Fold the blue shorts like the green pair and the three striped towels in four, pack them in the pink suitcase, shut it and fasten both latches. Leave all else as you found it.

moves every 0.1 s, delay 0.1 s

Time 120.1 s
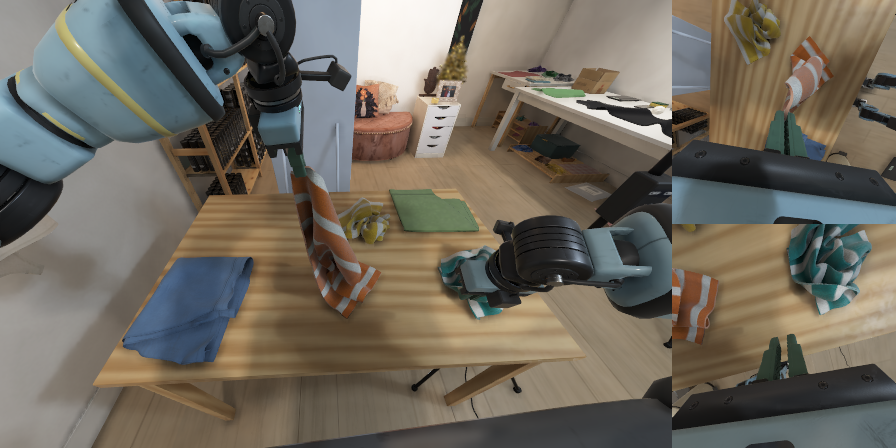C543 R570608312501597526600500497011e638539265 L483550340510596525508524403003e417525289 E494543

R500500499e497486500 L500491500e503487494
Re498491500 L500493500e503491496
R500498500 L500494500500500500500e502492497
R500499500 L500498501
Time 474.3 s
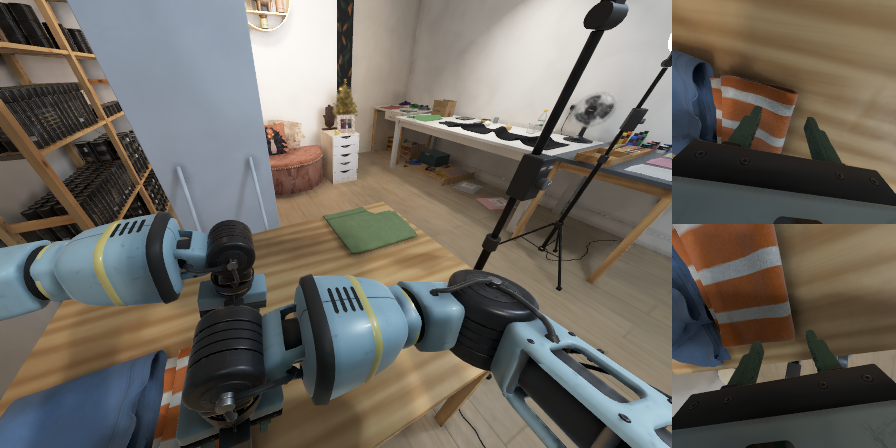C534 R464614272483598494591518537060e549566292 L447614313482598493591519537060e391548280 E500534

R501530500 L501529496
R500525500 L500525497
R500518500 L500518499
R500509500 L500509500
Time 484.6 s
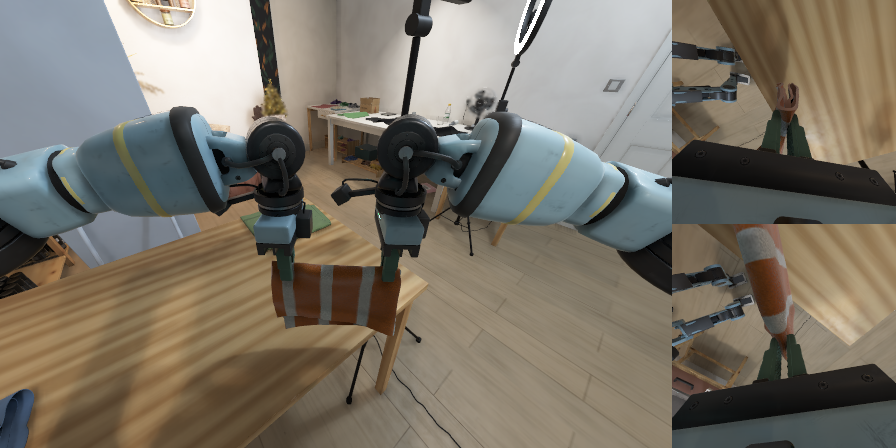C534 R522571316499600492502508600010e592532290 L478572317499600491501509600010e411526288 E500534

R498500500500501499500 B497491488
B499497496
B500499497
B500499493
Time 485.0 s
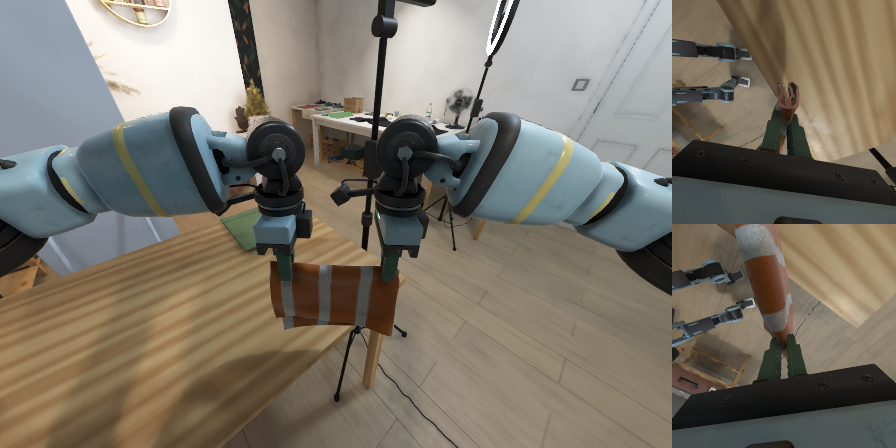C534 R522571316499600492503508600010e592532290 L478572317499600491501509600010e411526288 E500534

L501500499500501500500 B501498487
B501496482
B501495477
B501494473
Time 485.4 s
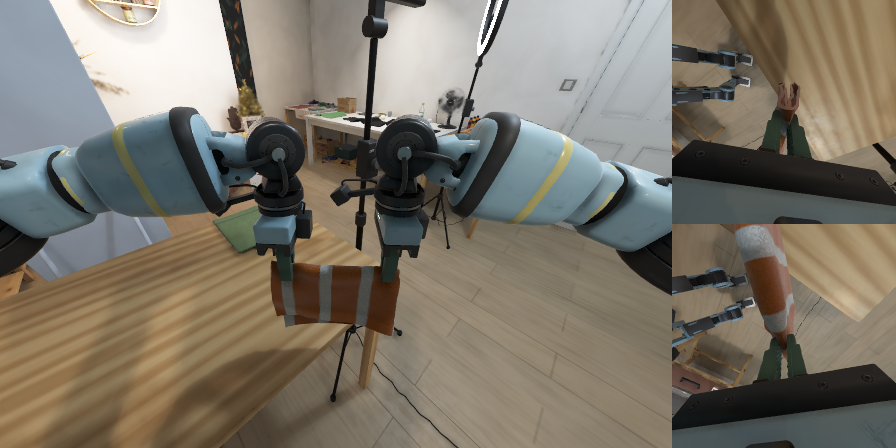C534 R522571316500600492503508600010e593532289 L478572317499600491502509600010e413526289 E500534

B502494468
B502493464
B502492459
B502491455
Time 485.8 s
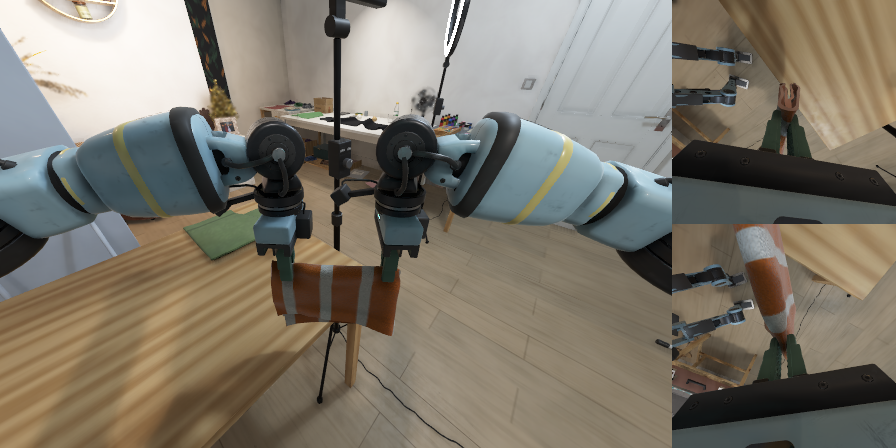C534 R522571316500600492503508600009e594532289 L479572317499600491502509600010e414526290 E500534

B503491451
B503490447
R500500500500501500500 B503489443
R501500500 B503488440
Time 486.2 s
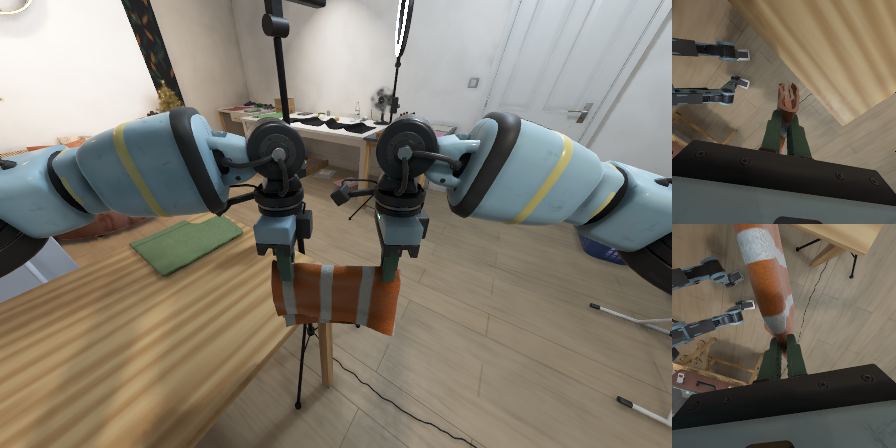C534 R522571316500600492503508600009e592532290 L478572317499600491502509600010e412526288 E500534

B503488437
B503487434
B503486430
B503486427
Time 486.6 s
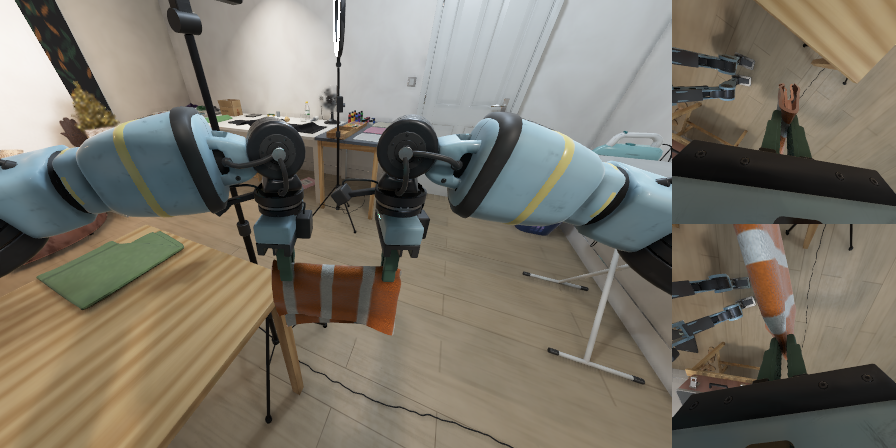C534 R522571316499600492503508600009e592532290 L479572317499600491502509600010e412526288 E500534

B503486424
B504485421
B504484420
B504484418
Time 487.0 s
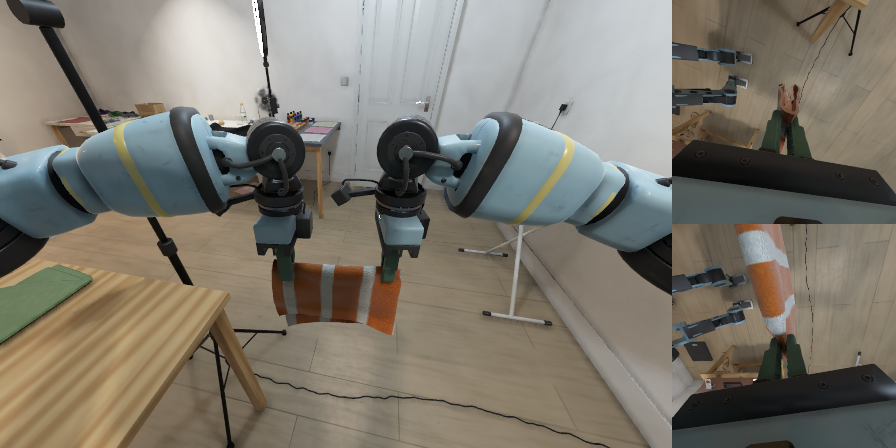C534 R522571316499600492503508600009e593532290 L479572317499600491502509600010e412526288 E500534

B504484417
B504484415
B503483414
B503483414
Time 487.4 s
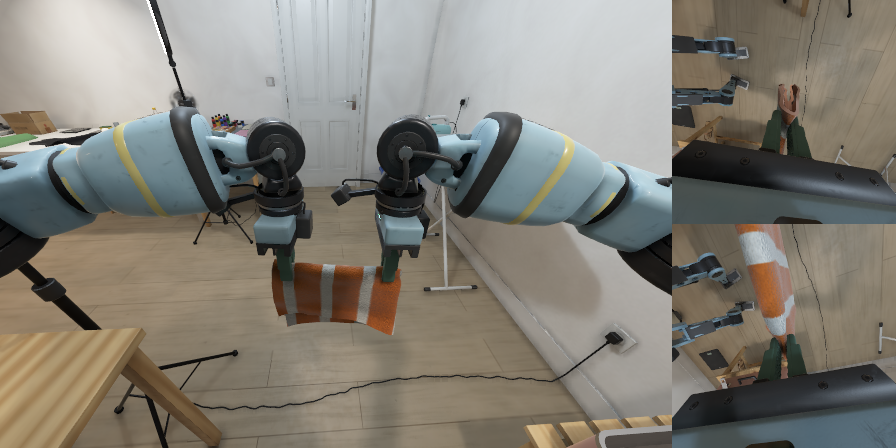C534 R522571316499600492503508600009e592532290 L478572317499600491502509600010e411526288 E500534

B504483412
B504483411
B504483412
B504483412
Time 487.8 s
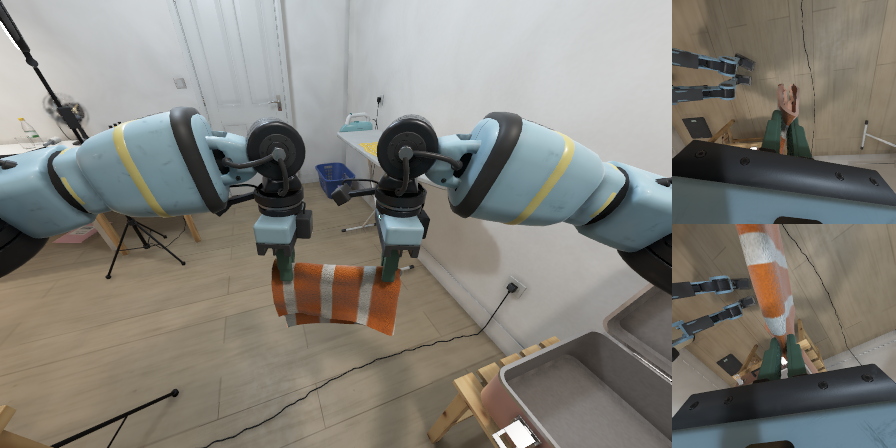C534 R522571316499600492503508600009e597532287 L478572317499600491502509600010e416526291 E500534

B504483413
B504483414
B504483415
B504483415
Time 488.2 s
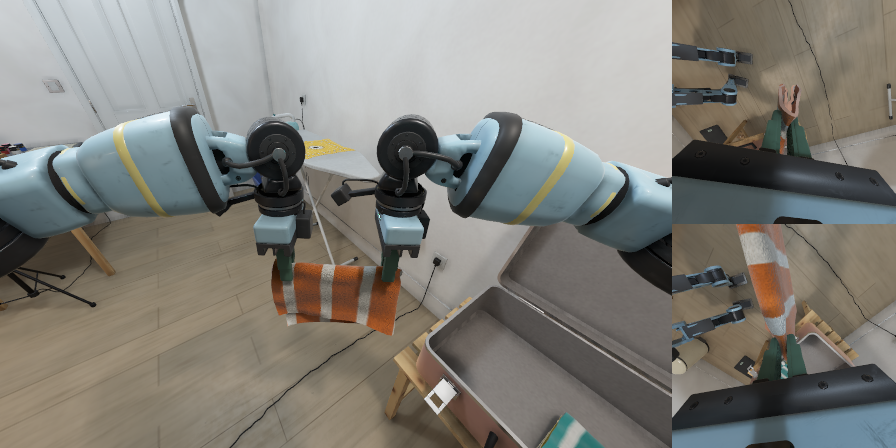C534 R522571316499600492503508600009e596532287 L478572317499600491502509600010e415526291 E500534

B503484416
B503484418
B504484420
B504485422
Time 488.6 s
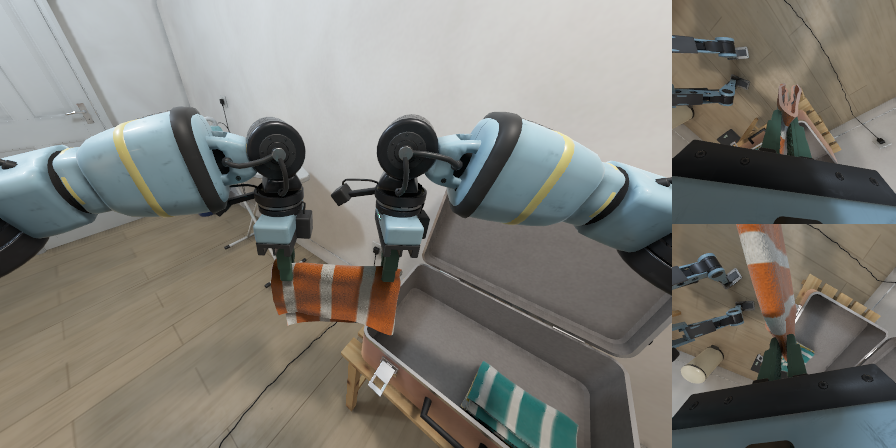C534 R522571316499600492503508600009e592532290 L478572317499600491502509600010e411526288 E500535

B503486425
B503486428
B503486430
B503487434
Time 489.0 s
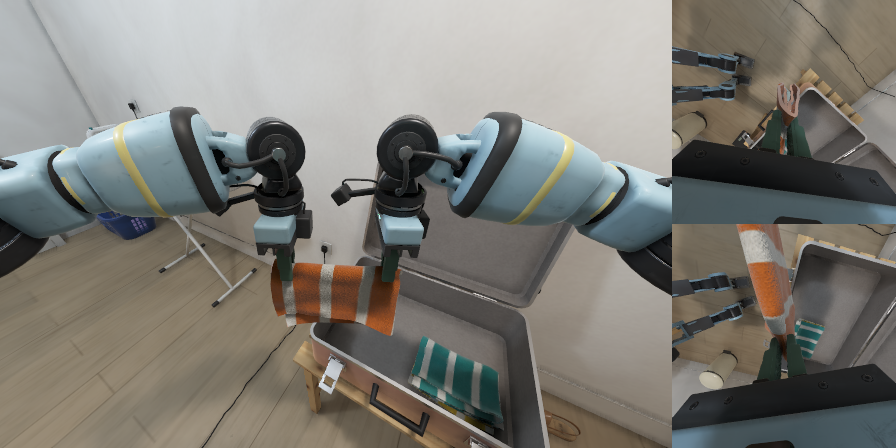C534 R522571316499600492503508600009e596532288 L478572317499600491502509600010e415526291 E500534

B503488438
B503489441
B503490444
B503490447
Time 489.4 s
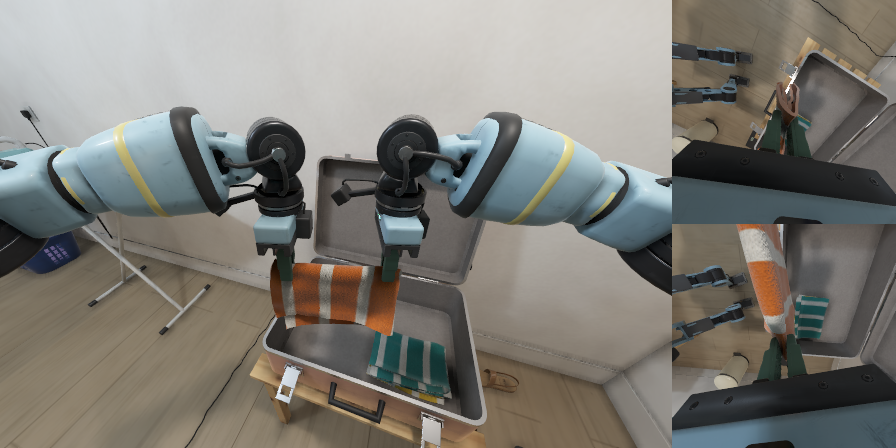C534 R522571316499600492503508600009e595532288 L478572317499600491502509600010e414526290 E500534

B503490452
B502491456
B502492460
B502494465
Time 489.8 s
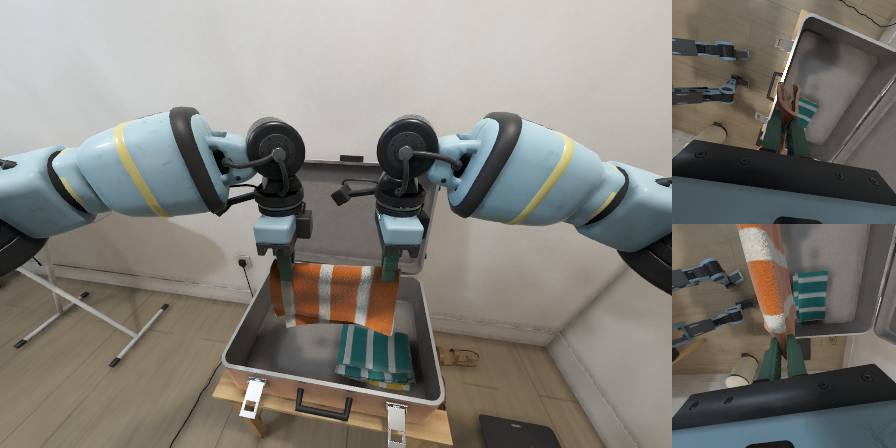C534 R522571316499600492503508600009e594532289 L478572317499600491502509600010e413526289 E500534

B502495470
B501495473
B501495478
B501496483
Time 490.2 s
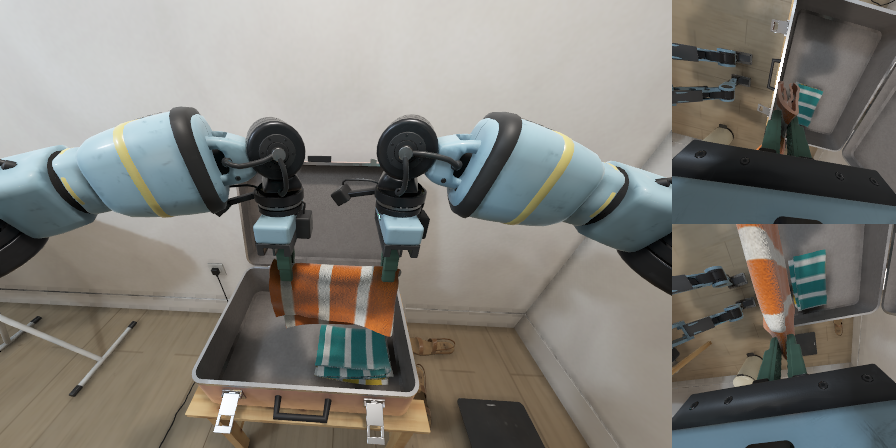C534 R522571316499600492503508600010e593532289 L479572317499600491502509600010e412526289 E500534

B501498488
B500499493
hold
hold
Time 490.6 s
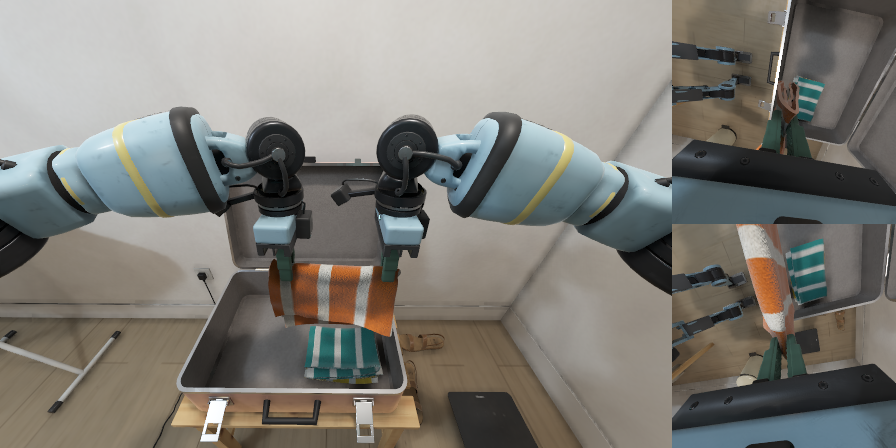C534 R522571316499600492503508600010e592532290 L478572317499600491502509600010e411526288 E500534

hold
hold
hold
hold
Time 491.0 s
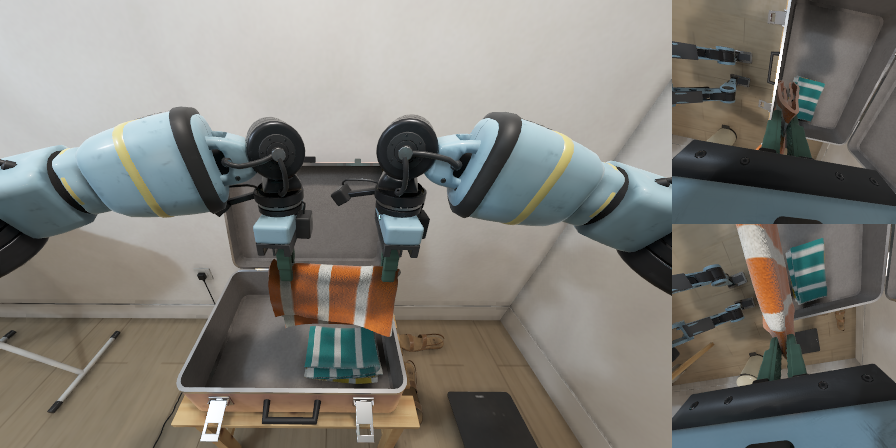C534 R522571316499600492503508600010e592532290 L478572317499600491502509600010e411526288 E500534

hold
hold
R500500500 L500500500
hold
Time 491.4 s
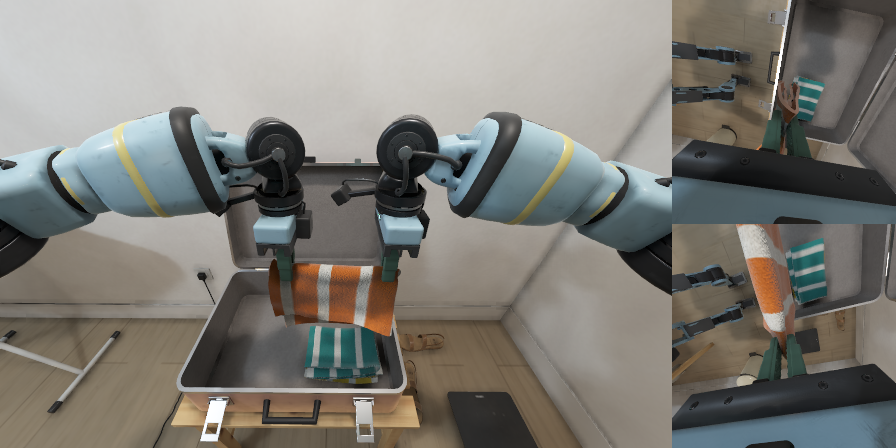C534 R522571316499600492503508600010e592532290 L478572317499600491502509600010e411526288 E500534

hold
hold
hold
hold
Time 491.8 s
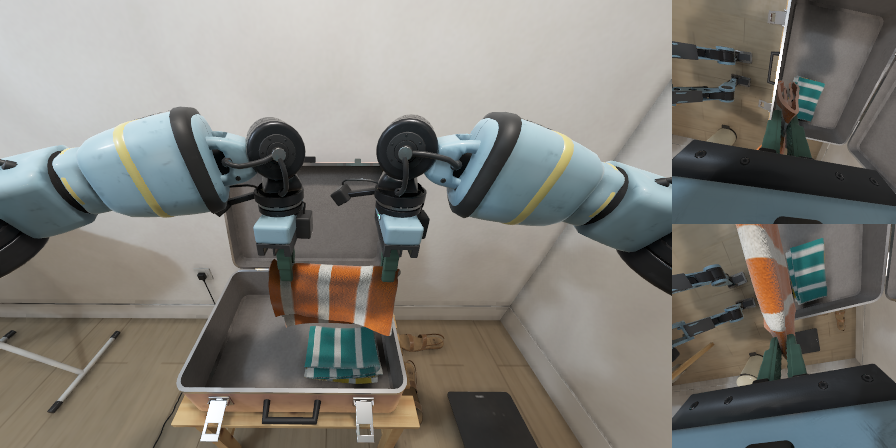C534 R522571316499600492503508600010e592532290 L479572317499600491502509600010e411526288 E500534

hold
hold
hold
hold
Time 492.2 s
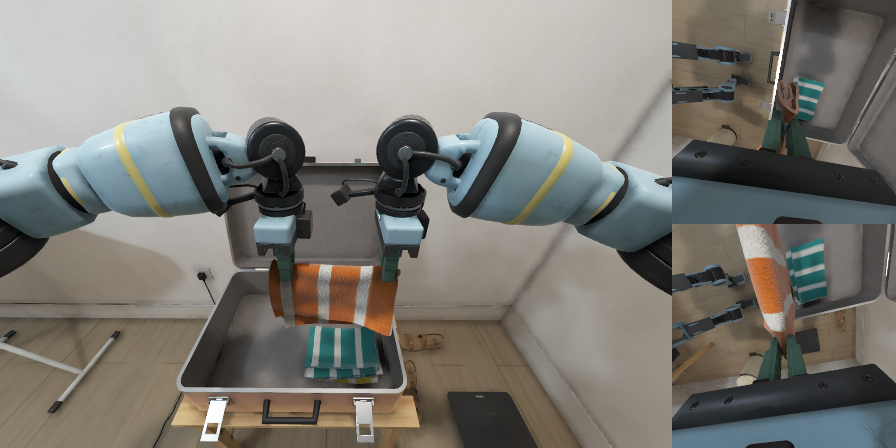C534 R522571316499600492503508600010e592532290 L479572317499600491502509600010e411526288 E500534

hold
hold
hold
hold
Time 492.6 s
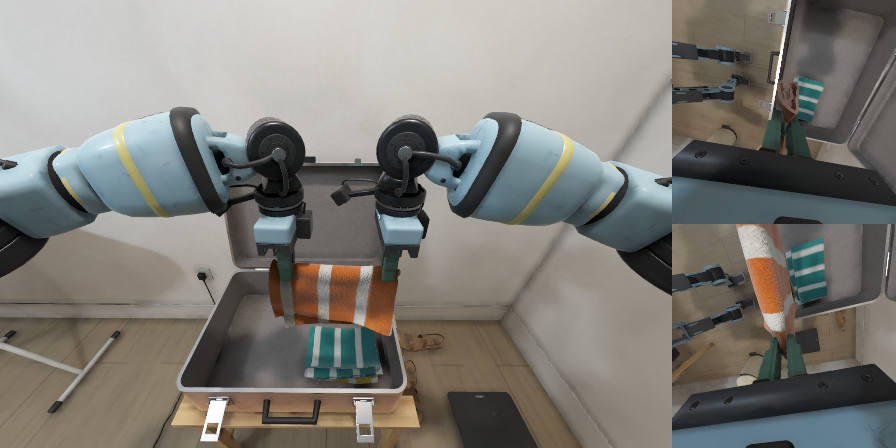C534 R522571316499600492503508600010e592532290 L479572317499600491502509600010e411526288 E500534

hold
hold
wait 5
R500501500 L500501500
R500506500e500510502 L500505500e500508502
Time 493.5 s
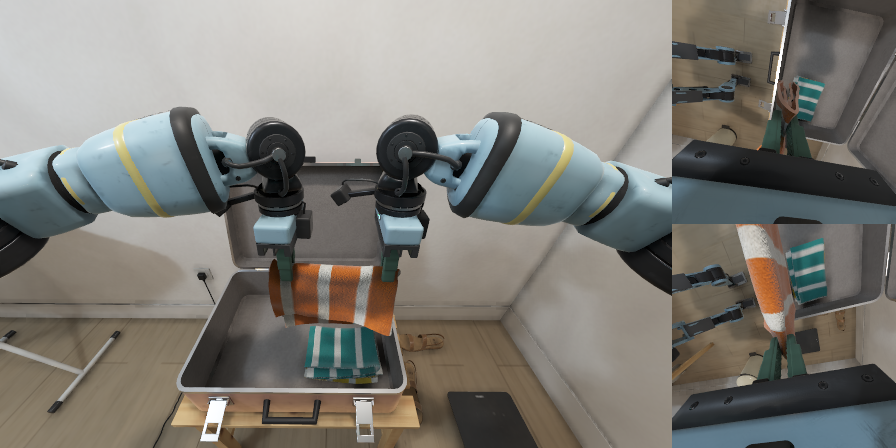C534 R522571316499600492503508600010e592532290 L479572317499600491502509600010e411526288 E500534

R500512500e500520503 L500512500e500516503
R500517500e499527504 L500518500e499523503
R500521500e499530505 L500521500e499528504
R500525500e500532505 L500524500e499531505
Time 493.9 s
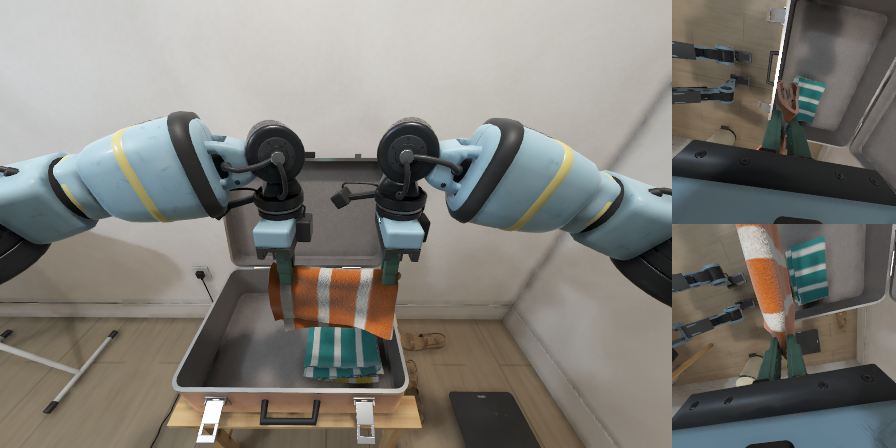C534 R522572314499600492503508600010e592535290 L479573315499600491502509600010e411529288 E500534

R500528500e501533504 L500528500499500500500e498533505
R501526501499501500500e500530504 L500526500e498528504
R500521501e500526504 L500522500e498524503
R500521500e500526504 L500522500e498525504
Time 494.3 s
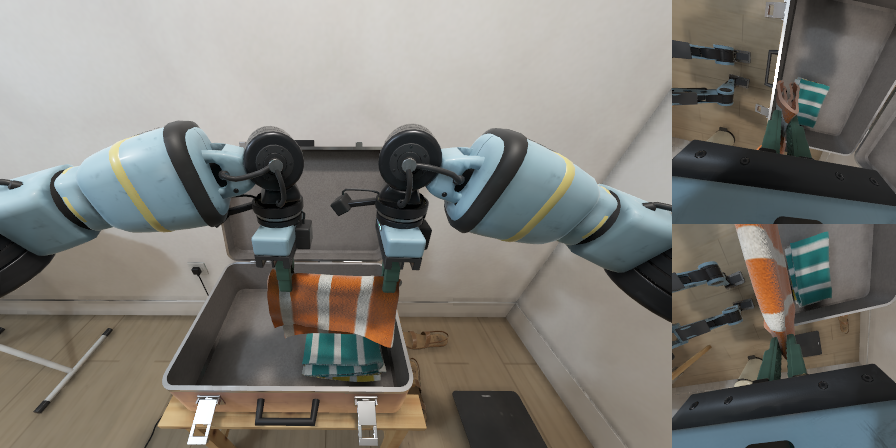C534 R522574312499600491503509600010e592537289 L479574313499599490501510599010e411530287 E500534

R500522499e500527504 L499522500500501500500e499527504
R500524500e501528504 L499524500e498528504
R500523501e500527504 L500523500e499526504
R501520501e500525504 L500520500e499524504
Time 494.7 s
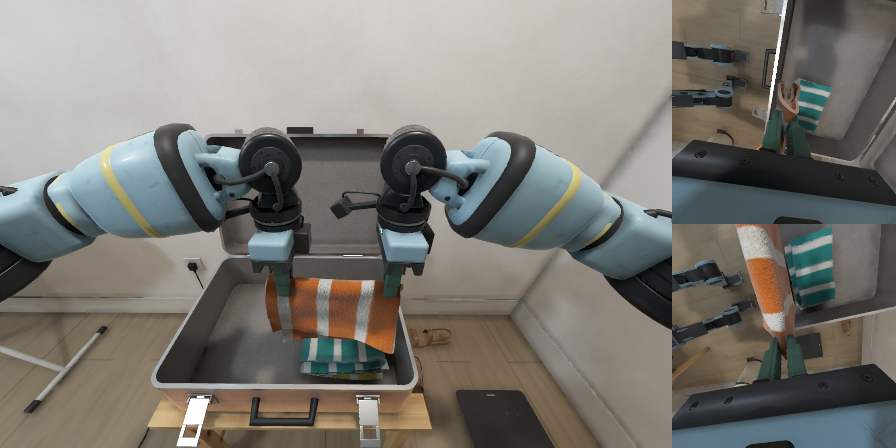C534 R522574309499600491503509600010e592541288 L479575310499599490502510599010e410533286 E500534

R500520500e500525504 L500520500e499524504
R500520500e500524504 L500520500e499524504
R500519500e500523504 L500519501e499523504
R500518500e500522504 L500518501e499522504
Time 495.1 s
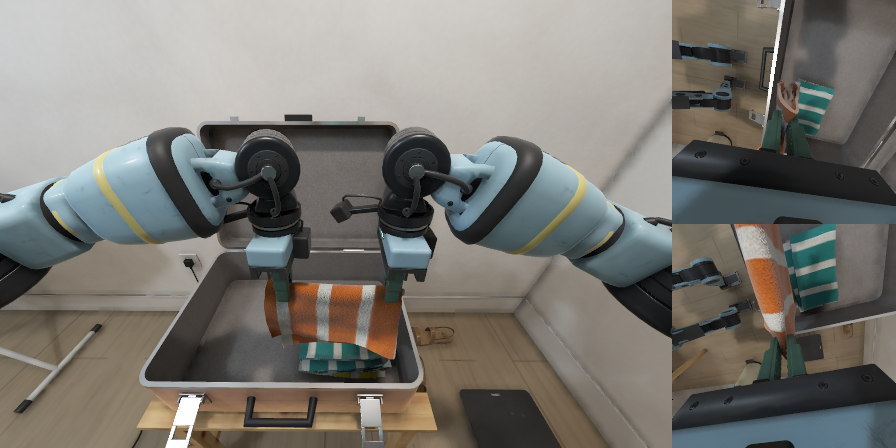C534 R522573307499600491503509600010e592543287 L479574308499599490502510599010e410535285 E500534

R500517500e500522504 L500517500e499521504
R500517500e500521504 L500517499e499521504
R500516500e500521505 L500515499e499521504
R500515500501500500500e500522505 L500515500e499522505
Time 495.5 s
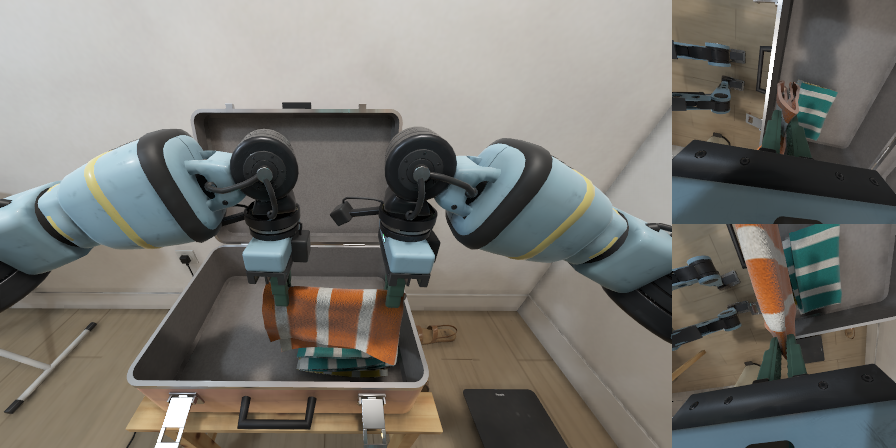C534 R522573304499600491503509600010e592544287 L479573305499599490502510599010e409536285 E500534

R500513500e499522506 L500513500e499522505
R500509499e499517505 L500508499501501500500e500517504
R501503499e499509503 Le500509502
hold
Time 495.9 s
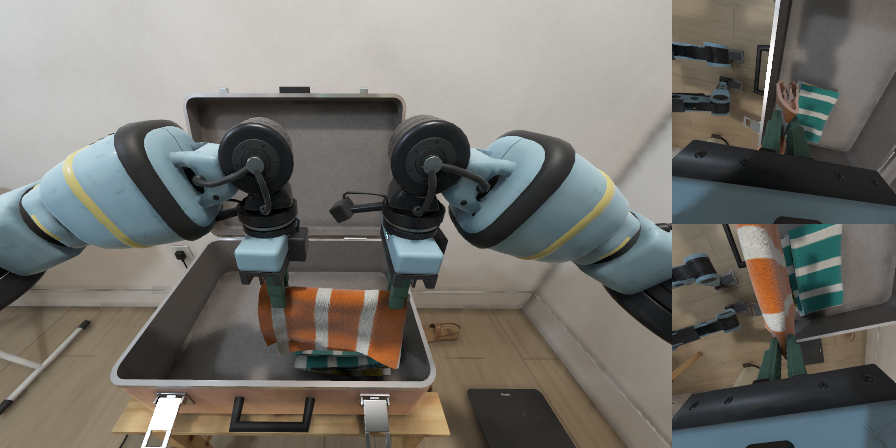C534 R522569301499600492503508600010e592543286 L479570302499600491502509600010e409535284 E500535

R500500500
hold
hold
L500501500500500500500
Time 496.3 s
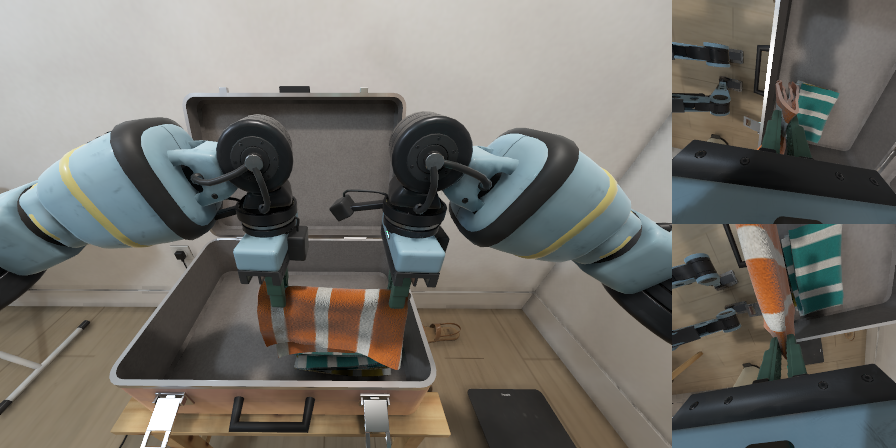C534 R522569301499600492503508600010e592544286 L479570302499600491502509600010e409535284 E500534

hold
R502505502 L501505502499500500500
R506516509498500500500e508496497 L505516507498500500500e504496501
R510525514496499500500e512492495 L509525512497499500500e507491502
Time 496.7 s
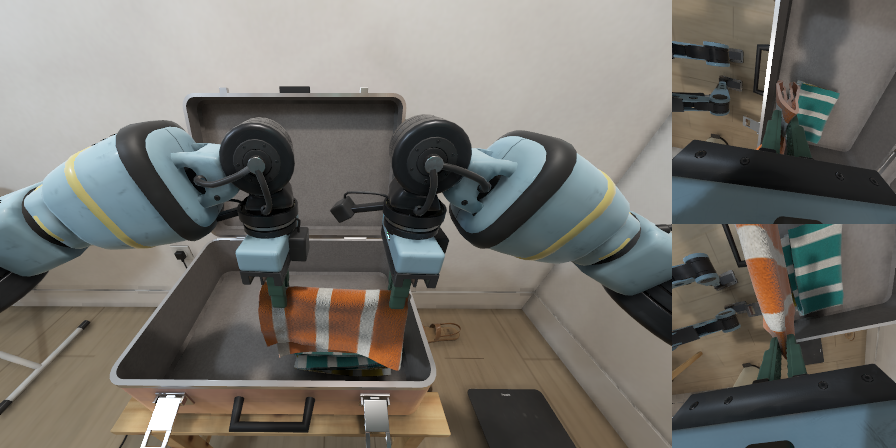C534 R523572303500600490502510600010e593543286 L480573304499599489501511599010e410535284 E500534

R511527516496499500500e511491495 L511528514496499500500e511497504
R511528516496499500500e508495497 L510528514496499500500e513508504
R511528517496499500500e504503498 L510529514496498500500
R510527514496499500500 L509528512496498500500
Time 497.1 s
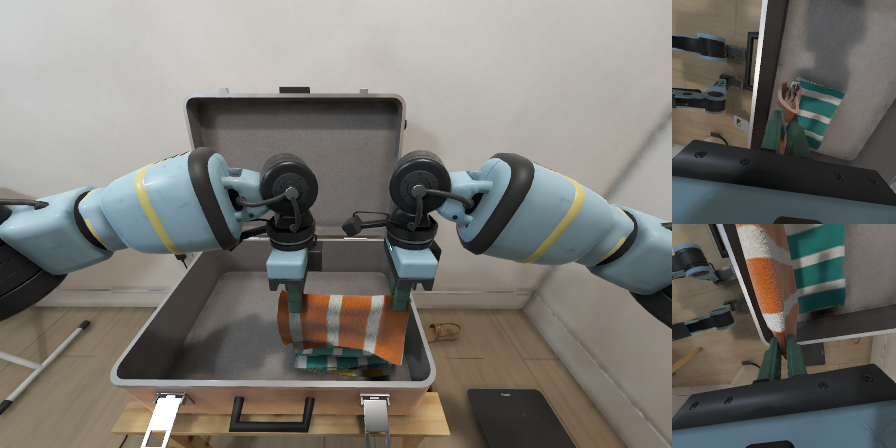C534 R528584310500599484500516599010e596542284 L484585310499599484499516599010e416537286 E500534

R506527508495499500500 L505528506495499500500
R502527502493500500500 L501526501493500500500
R499526500493500500500 L499525499493500500500
R500524501493500499500 L499524500493501500500
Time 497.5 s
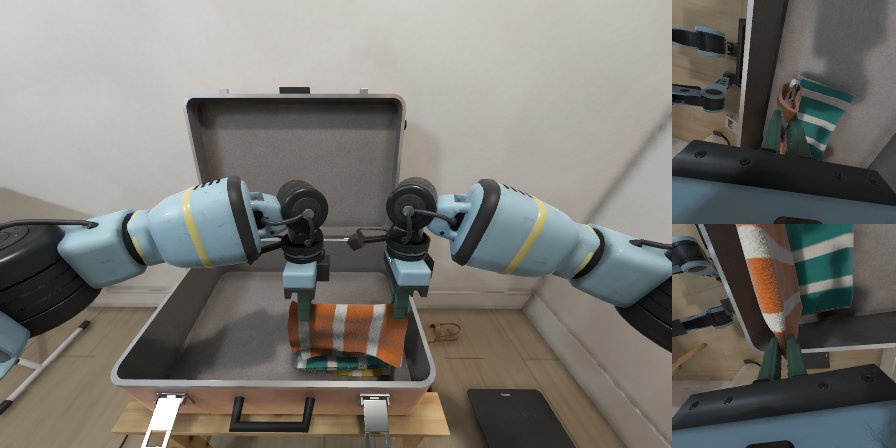C534 R529595312500597476499524597009e595549285 L485596312500597475498525597010e419544287 E500534

R500519504494500499500 L500520504494501500500
R500516507495500500500 L500517507494500500500
R500515508495500500500 L499515508495500500500
R500516510496500500500 L499515509496500500500
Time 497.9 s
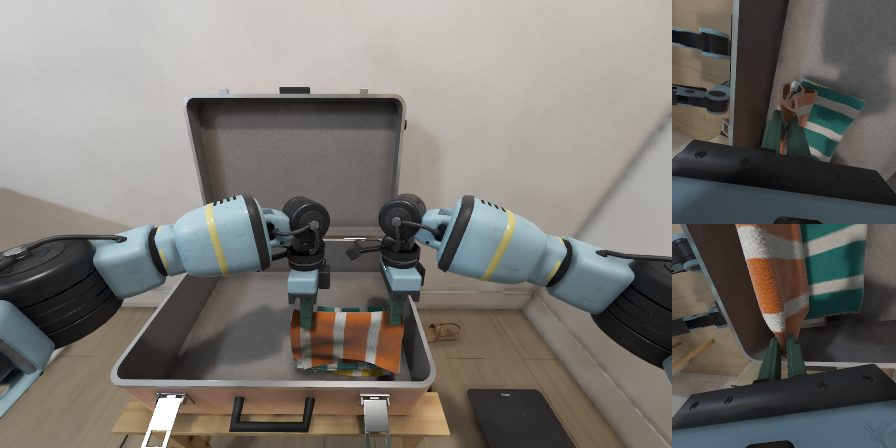C534 R529602315500595469499531595009e592552285 L485603314500595468498532595010e422548288 E500534

R500515514 L499515514
R500516518499500500500 L500516517
R501516519 L500516519
R501516518 L499516518
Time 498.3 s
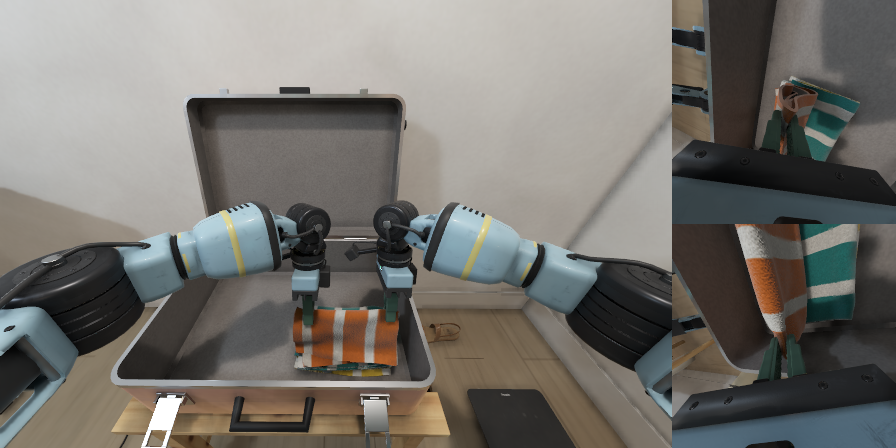C534 R529610322500594466499534594009e585555287 L485611321500594466498534594010e429552288 E500534

R500515516 L499516515
R500515513 L499515513
R500514512 L500514513
R501514513 L500514512
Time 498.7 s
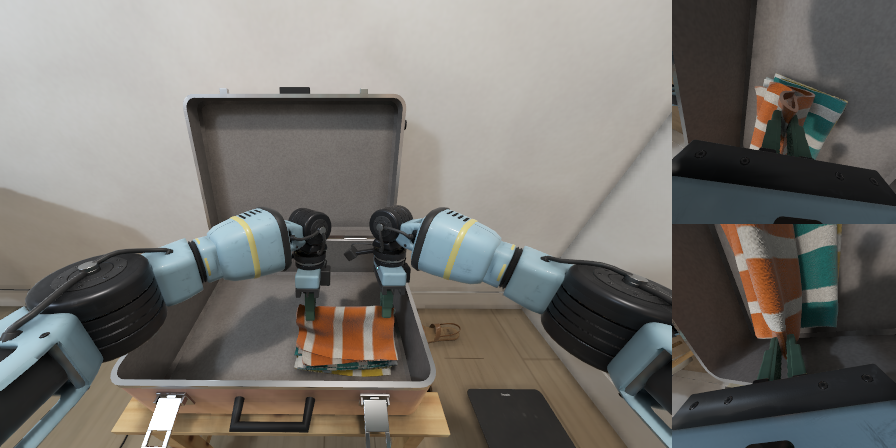C534 R529615327500594466499534594009e580557288 L485617326500594466498534594010e434554288 E500534

R500514513 L499515512
R500515512 L499515512
R500517511501500499500 L499516511501500500500
R501518510502500499500 L500517510502500500500
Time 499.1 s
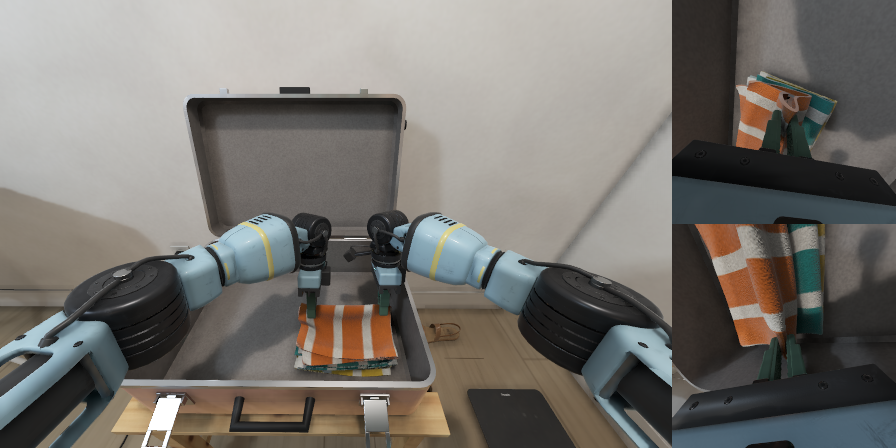C534 R528622333500594466499534594009e574559288 L485623332500594466498534594010e441557288 E500534

R500518510502500500500 L500518509502500500500
R501515508502500500500 L500515508
R501508504 L499509504501501501495
R501503501
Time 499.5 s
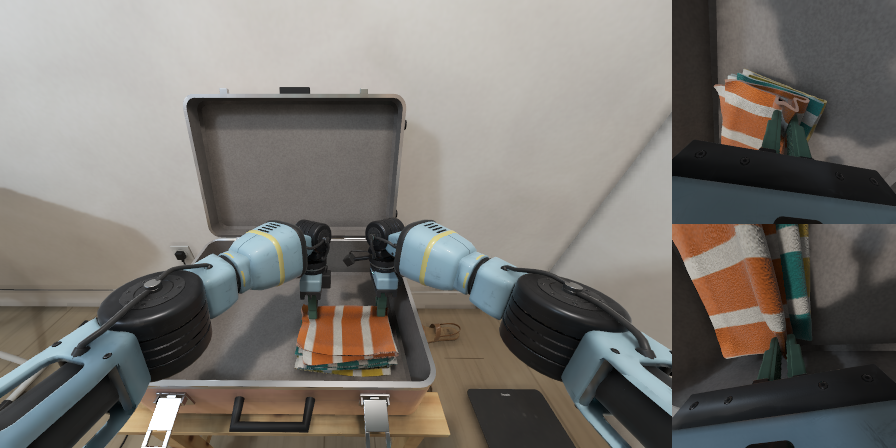C534 R528628336500595469499531595009e568562288 L485630335500595468499532595009e449561287 E500534

hold
hold
hold
R501500500
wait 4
L499501501500500500500
R501500504502501500500 L499500504502500500500
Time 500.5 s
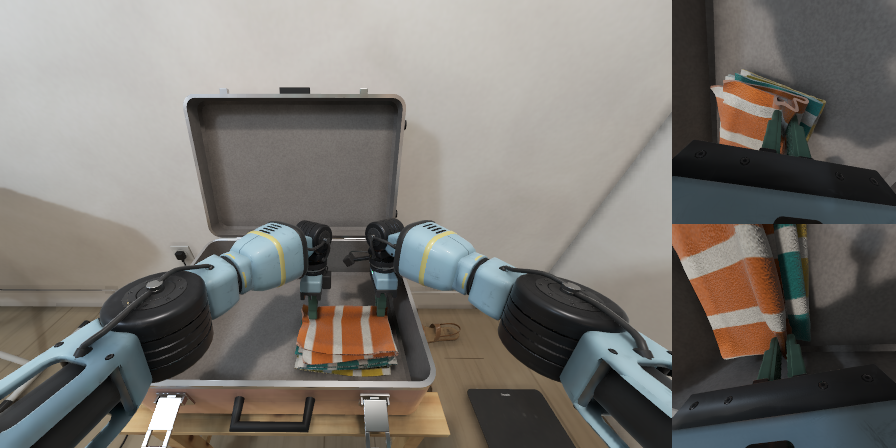C534 R528629337500595469499531595009e568562288 L484630335500595469499531595009e449561287 E500534

R501499508504501500500 L500499507503500500500
R501498510505500500500 L499498509504500500500
R501498509505500499500 L499498510505500500500
R500499509505500499500 L499500509505500500500
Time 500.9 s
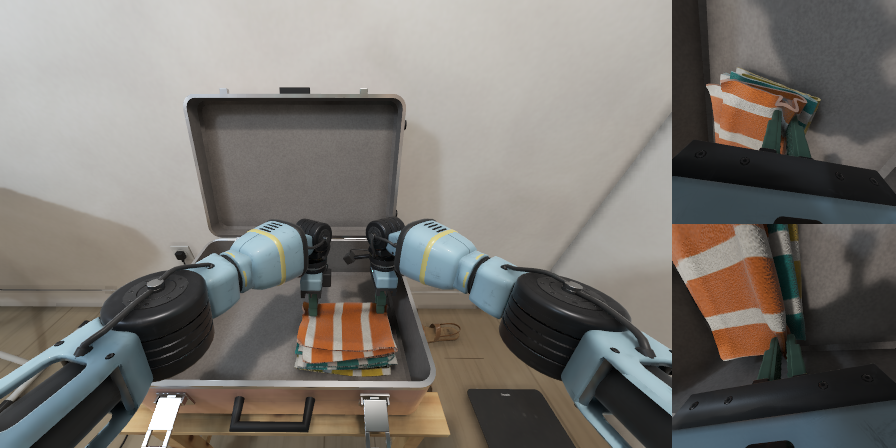C534 R528628340499597474499526597009e568561288 L484629338500596473499527596009e449560287 E500534

R500501508505500500500 L500502508505500500500
R501502508505500500500 L500503508505500500500
R501502507505500500500 L499502508505500500500
L499501505504500500500
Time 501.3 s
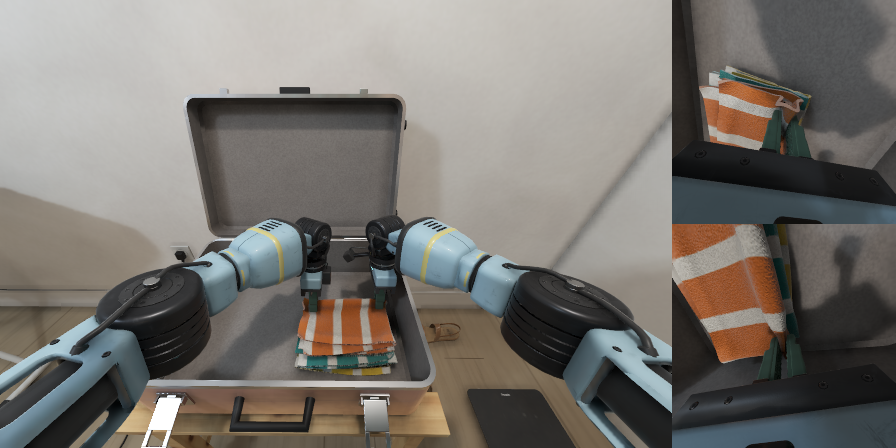C534 R528628343500598481500519598009e569561288 L484630341500598479498521598009e448559287 E500534

hold
hold
R501501503505500499525 L499501504505499501525
R500500506509500500500 L499501506509499501500
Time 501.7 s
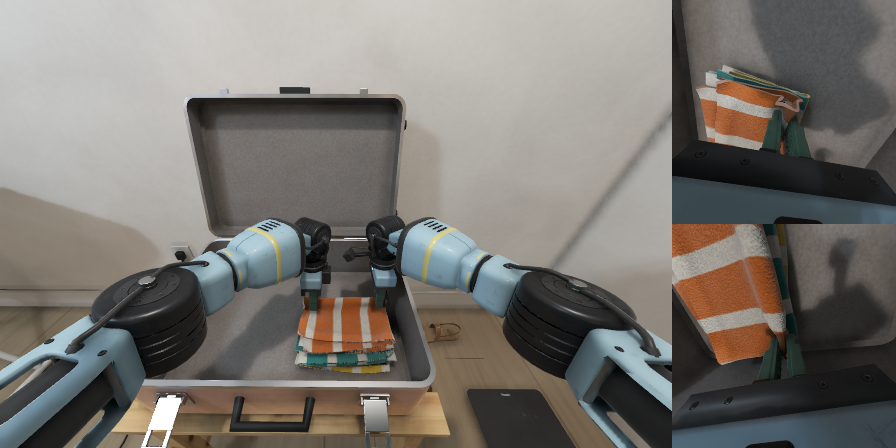C534 R528629343499598482499518598009e569561288 L484630342500598482499518598009e447559287 E500534

R500498509512500500500 L499499509511500500500
R499496511513500500500 L501496511512501500500
R499495513513500500500 L501495513513501500500
R499493512511499501500 L501493513512500500500
